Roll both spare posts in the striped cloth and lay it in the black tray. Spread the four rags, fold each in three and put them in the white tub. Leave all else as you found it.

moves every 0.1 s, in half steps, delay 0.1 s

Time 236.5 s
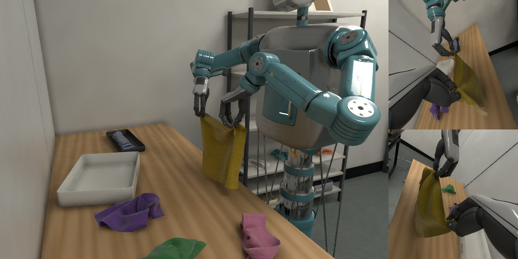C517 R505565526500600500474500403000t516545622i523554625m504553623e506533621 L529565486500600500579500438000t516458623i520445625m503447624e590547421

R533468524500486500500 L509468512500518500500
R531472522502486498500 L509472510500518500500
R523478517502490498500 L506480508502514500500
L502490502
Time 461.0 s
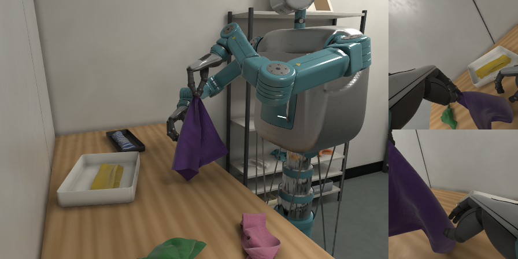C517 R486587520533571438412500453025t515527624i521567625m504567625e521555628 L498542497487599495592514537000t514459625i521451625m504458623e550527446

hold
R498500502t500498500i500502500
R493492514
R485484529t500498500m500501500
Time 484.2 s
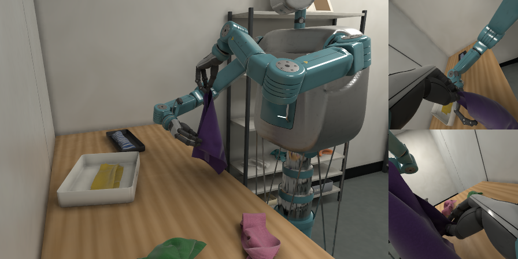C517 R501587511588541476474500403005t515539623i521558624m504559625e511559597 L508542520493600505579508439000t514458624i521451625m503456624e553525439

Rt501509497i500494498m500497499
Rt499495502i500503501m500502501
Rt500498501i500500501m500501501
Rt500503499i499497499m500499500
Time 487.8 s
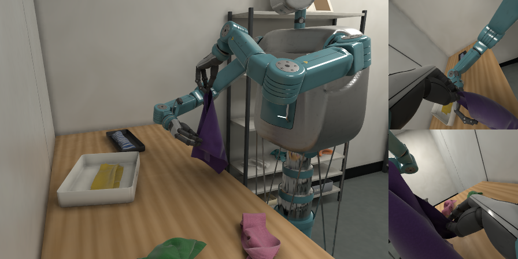C517 R500587511588541476474500403000t516541623i521556625m504556625e511559597 L508542520493600505578508439000t514458624i521451625m503456624e553525439

R484494495500496508500 L502500506500518500500
R484492493500496508500 L502500506500518500500
R484492495501496510500 L504502508498520500500
R482490495501496510500 L504502508498522500500
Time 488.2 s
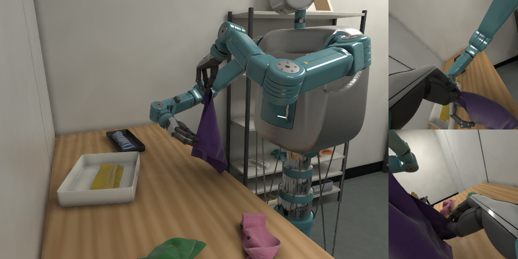C517 R498586510587545479477499403000t516541623i521556625m504556625e509556594 L508542521494600506572508431000t514458624i521451625m503456624e553526439

R480490495501496510500 L504502508500522498500
R480490495501496512500 L502502508500522498500
R480490497501496512500 L502504508498524500500
R480486497501496512500 L502504508498526500500
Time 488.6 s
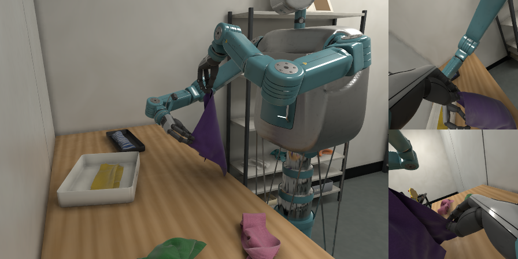C517 R493585509583553482480497402000t516541623i521556625m504556625e507553591 L509543523496600506558507419000t513458624i521451625m503456624e552526440

R480486499501496512500 L505504510500526500500
R478486499501496512500 L505506510500526500500
R478486499501494512500 L503506510500528500500
R478484499501494514500 L503506510498528498500
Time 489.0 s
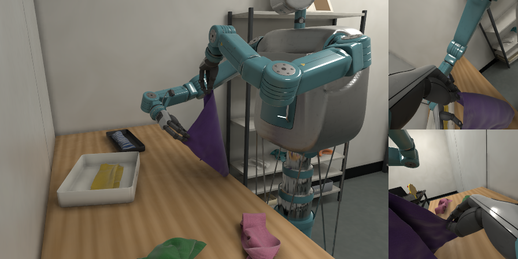C517 R488582509579560484483496401000t516541623i521556625m504556625e505550589 L510544525497600506542507409000t513458624i521452625m503456624e552527442

R480482499501494514500 L503506510498528498500
R480482501501496514500 L505506512498528500500
R480482501501496514500 L505506512500528500500
R480482503501494514500 L503506512500528498500
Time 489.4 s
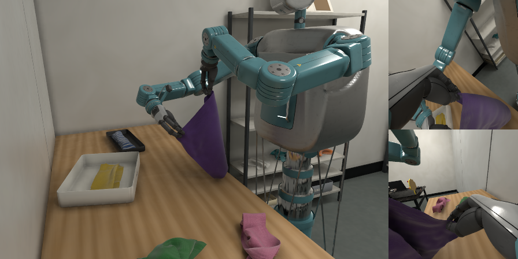C517 R484579509573567488487495401000t516541623i521556625m504556625e503545586 L511545527498600505522505403000t513458624i521452625m503456624e550528445

R482480503499494516500 L503508512498526498500
R482480505497496518500 L503510512498524500500
R482478507495498520500 L503510512498522500500
R482476509495498520500 L503510512498522500500
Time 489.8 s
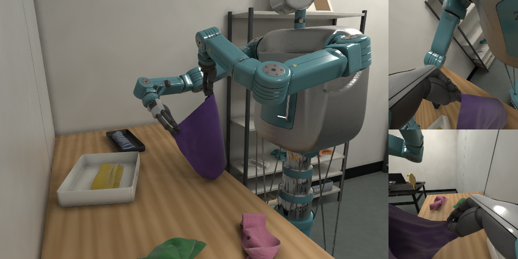C517 R480575510565575489492493401000t516541623i521556625m504556625e501542586 L511547529500600505504505400000t513458624i521452625m503456624e548528450

R484476509497498520500e493482524 L503510512498522500500
R484476509497498522500 L503512512498522500500
R485476511495498520500 L503514512498522500500
R485476513495498518500 L501514512498522500500
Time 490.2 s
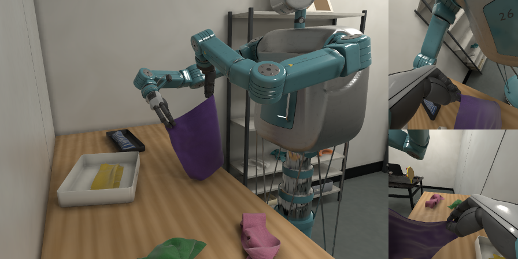C517 R476571511554583488494490401000t516541623i521556625m504556625e500539591 L512549531500600503490503401000t513457624i521452625m503456624e546528454

R485476513497498518500 L501512512498520502500
R485476513497496520500 L501512512498520502500
R487474513497498518500i499484493 L503514512498520500500e493492518
R487474513497498516500 L501514512498518500500e493488516
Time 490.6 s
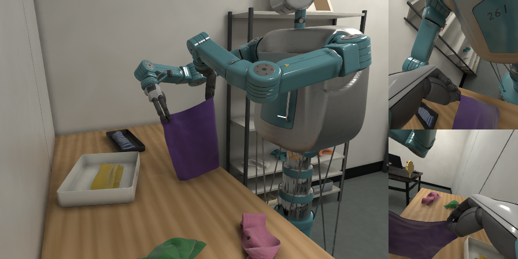C517 R472565514541590486498486401000t516541623i521556625m504555625e499536595 L512552534500600502474502404000t513457624i521452625m503456624e545528459

R487476513497498516500 L501512510498516500500e493488514
R489478513497498516500 L501512510498516500500e493488516
R491478513497498514500 L501512510498516500500e495488514
R491478515499498514500 L501512510498516500500e495488516
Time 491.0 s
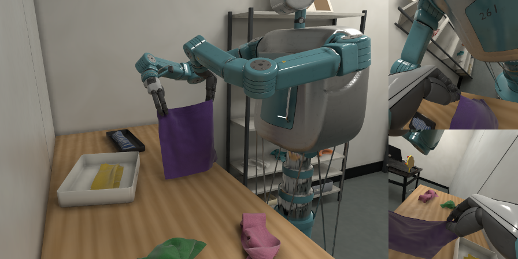C517 R469561517530594485501484401000t516541623i522556625m504556625e498534599 L512555536500600501462501407000t513457624i521452625m503456624e543526462

R491480513499498512500 L500512508500514500500e495490512
R493484510499498512500 L500510506500512500500e497490510
R496492506 L500506504e496492508
R498496502
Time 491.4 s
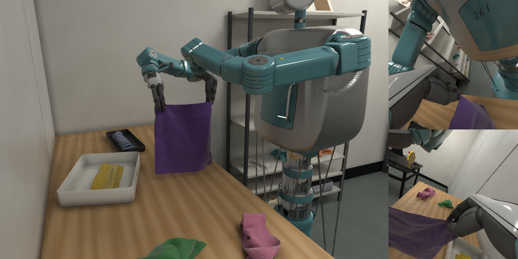C517 R467557519523596484503483401000t516541623i522556625m504556625e498532602 L512557538500600500454500411000t513457624i521452625m503456624e542524465

R500500500
hold
hold
hold
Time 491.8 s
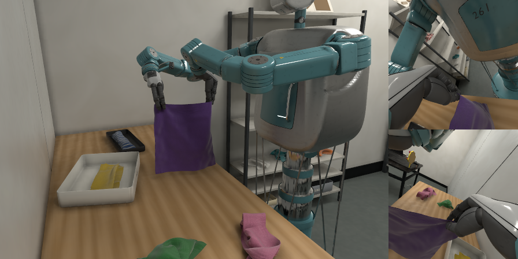C517 R467557520522596484504483402000t516541623i522556625m504556625e498532602 L512557538500600500454500411000t513457624i521452625m503456624e542523465

hold
L500500500500502500500
hold
hold
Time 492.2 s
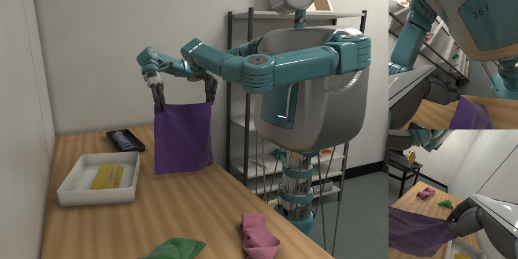C517 R467557520522596484504483402000t516541623i522556625m504556625e498532602 L512557538500600500453500412000t513457624i521452625m503456624e542523465

hold
hold
hold
hold
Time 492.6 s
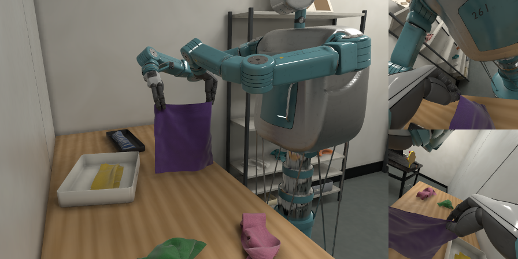C517 R467557520522596484504483402000t516541623i522556625m504556625e498532602 L512557538500600500453500412000t513457624i521452625m503456624e542523465

hold
hold
hold
hold
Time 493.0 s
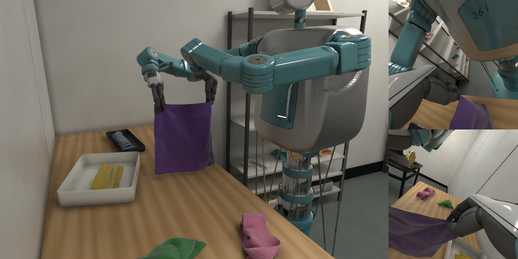C517 R467557520522596484504483402000t516541623i522556625m504556625e498532602 L512557538500600500453500412000t513457624i521452625m503456624e542523465

hold
hold
hold
hold
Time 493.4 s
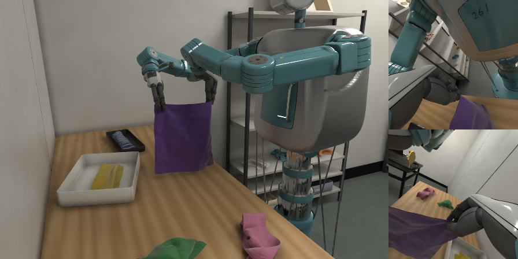C517 R467557520522596484504483402000t516541623i522556625m504556625e498532602 L512557538500600500453500412000t513457624i521452625m503456624e542523465

hold
hold
R500512498 L502510496500502500500
R502526494498502502500 L501518490500504500500e501500490
R502536492 L501524486500504500500e501494486
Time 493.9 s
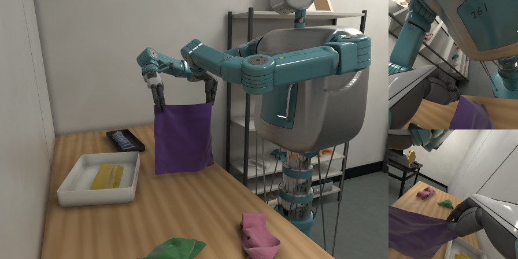C517 R467558519522596484504483402000t516541623i522556625m504556625e498532602 L513558537500600500452500412000t513457624i521452625m503456624e542524465

R502536492500502502500 L501526486500506500500e501490486
R501536490500504502500 L503528484500506500500e503494484
R503538488500504502500 L505530482500506500500e505510486
R503538486500504502500 L505530482500506500500
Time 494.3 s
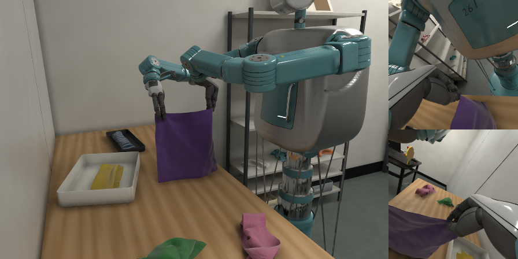C517 R467566517520597483502482402000t516541623i522556625m504556625e500536602 L513564534500600500449500414000t513457624i521452625m503456624e543522462

R505540486500502504500 L507532480500506500500
R507538486500502504500 L507532478498508500500
R507538484500504504500 L509534478500508500500
R509536480500504502500 L511534475500508500500
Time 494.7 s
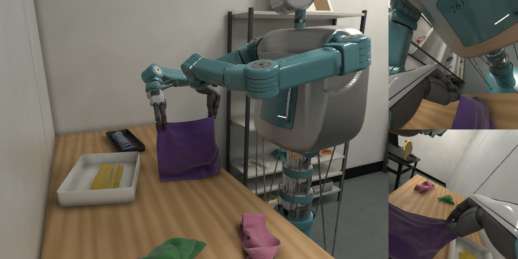C517 R469574514517597483500483401000t516541623i522556625m504556625e501540601 L514570530500600500445500417000t513457624i521452625m503456624e544526459

R511536477500504502500 L511536473500508500500
R511534473500504504500 L511534471498508500500
R513536473500504504500 L512536469500508500500
R514536469500504504500 L514536467500508500500
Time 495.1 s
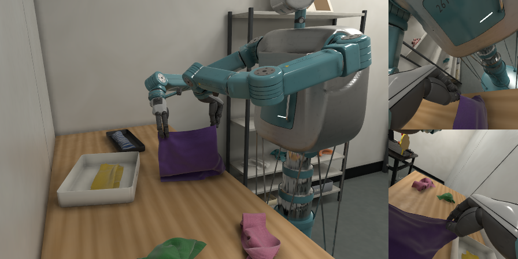C517 R470582509515597483498483401000t516541623i522556625m504556625e502544599 L516578524500600500441500420000t513457624i521452625m503456624e546531456

R514534467500506502500 L514536465500508500500
R514534467500506504500 L514536465500508500500
R514534465e505510482 L514536465500510500500
R514532465500504504500 L514538465500510500500
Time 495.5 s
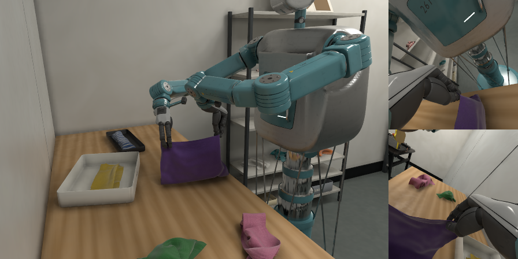C517 R473589502512598483495483402000t516541623i522556625m504556625e504547596 L519585517500600500436500423000t513457624i521452625m503456624e549535451

R516532463500504504500 L514538465500510500500
R516534465500504504500 L516536465498508500500
R516534465498506504500 L516536465498508500500e515508481
R514534467 L514536465500508500500e513508481
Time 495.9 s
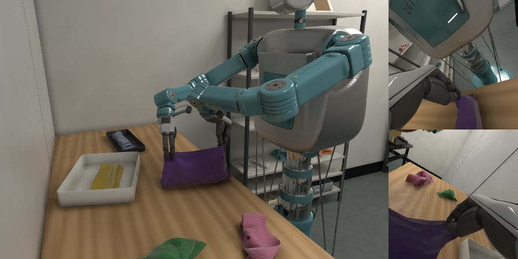C517 R476596495509598482492483402000t516541623i522556625m504556625e505550591 L522593510500600500431499427000t513457624i521452625m503456624e553539447

R514534467500504502500 L514536465500510498500
R514536467500506504500 L514538465500510498500
R512534469500506504500 L512536467500508500500
R515534471500506504500 L512534469500508500500
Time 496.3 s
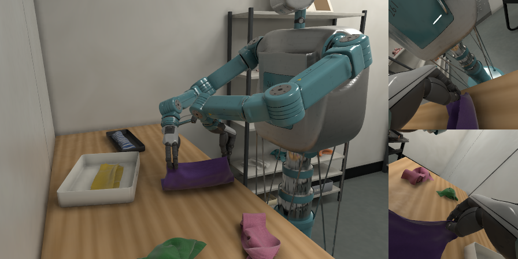C517 R479603488506598482489483402000t516541623i522556625m504556625e507553585 L525601502500600500427500432000t513457624i521452625m503456624e556541443

R512532469500506504500 L514534469500508500500
R512532469500506504500 L512534467498508500500
R513532471500504504500 L512534467498508500500
R513532473500504504500 L513532471500508500500
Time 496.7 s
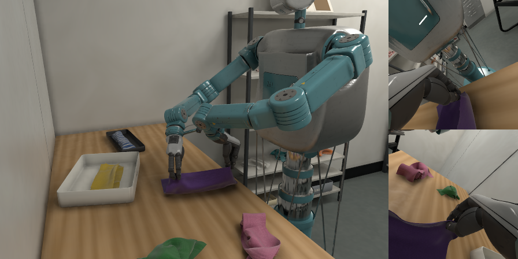C517 R482610482503598482485483403000t516541623i522556625m504556625e510556580 L528608496500600499423500436000t513457624i521452625m503455624e559544441

R513530473500506504500 L513530471500508500500
R513528473 L511530471500508500500
R511526473500504502500 L511530473500508500500
R511526475502506504500 L511528475500508500500
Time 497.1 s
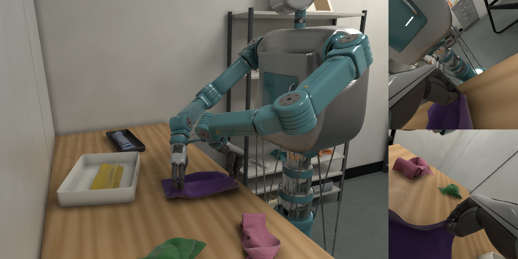C517 R484616476500598482483483403000t516541623i522556625m504556625e513558574 L530614490500600500419500441000t513457624i521452625m503455624e562546439

R511524475 L511526475500506500500
R511524477500504502500 L511524475500506500500
R509522480500504502500 L509524478500506500500e506500494
R509520482500504504500 L509522480500506500500
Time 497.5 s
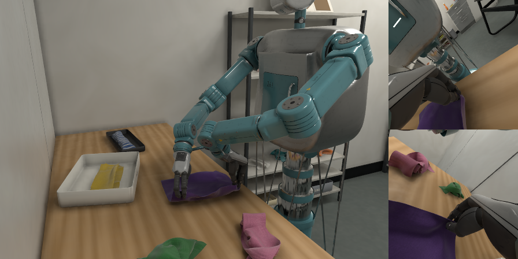C517 R486621472498599483480483404000t516541623i522556625m504556625e516559568 L532619485500600500417500444000t513457624i521452625m503455624e564548438

R507518484 L507518484
R503512490 L505512490500504500500
hold
hold
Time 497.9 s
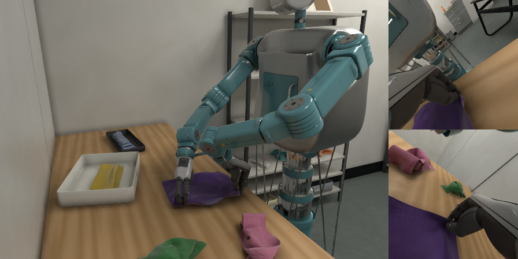C517 R487624468496599483479483404000t516541623i522556625m504556625e519560563 L534623482500600500415500447000t513457624i521452625m503455624e565548437

hold
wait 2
R498500500500502500500
hold
hold
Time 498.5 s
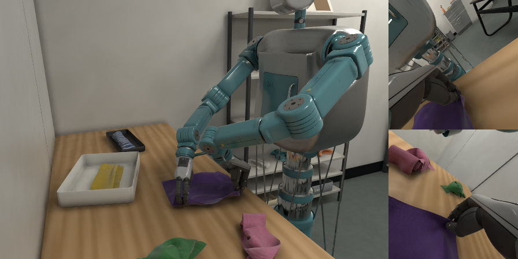C517 R487624468496598483478483404000t516541623i522556625m504556625e519560563 L534623482500600500415500447000t513457624i521452625m503455624e565548437

hold
R500502496 L500500494
R497502490502502500500 L499502486
R497502484e501484476 L497502480
R497500482502502500500e501480472 L497502480500502500500
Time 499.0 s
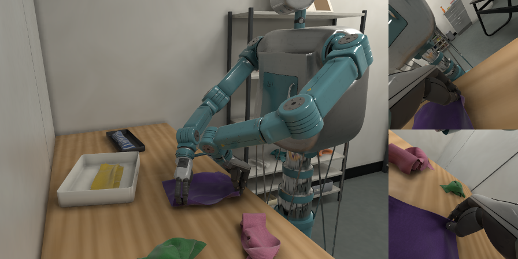C517 R487625468496599484477483404000t516541623i522556625m504556625e519559562 L534623481500600500415500447000t513457624i521452625m503455624e565548437

R495502482502504500500e504482470 L499502480
R495502482502504498500e508482466 L499502478500504500500
R495502482502504498500e510482463 L499504478
R495502482502502500500e512482463 L499502480
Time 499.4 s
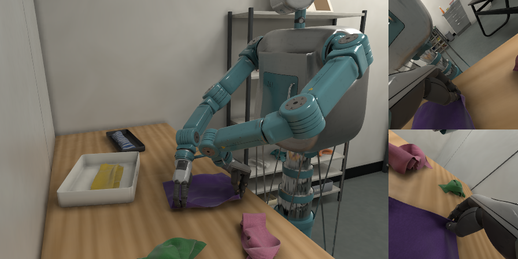C517 R486625464497599485475485404000t516541623i522556625m504556625e520556555 L533624476500600500414500448000t513457624i521452625m503455624e566548436

R495502484502502500500e512484465 L499502482498502500500
R495502488502502500500e512486469 L497502484
R498500492e509490482 L499502490500502500500
Re504496494
